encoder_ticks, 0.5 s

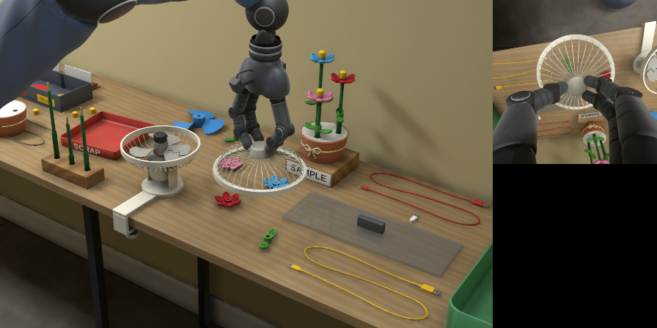R joints 29 137 -42 110 -71 37 39, 299 -821 226, 1 1 -100, 66 75 2, 26, tips 0 -24 175, 15 25 177, -15 24 177. Torso joints 452. Base. Camera -1004 -922 903, 87 9 -49, 11 -99 1
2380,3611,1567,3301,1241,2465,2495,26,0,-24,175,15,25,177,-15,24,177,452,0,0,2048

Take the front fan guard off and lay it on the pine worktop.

2382,3614,1445,3174,1255,2473,2328,11,0,8,160,15,-2,166,-15,-2,167,452,0,0,2048
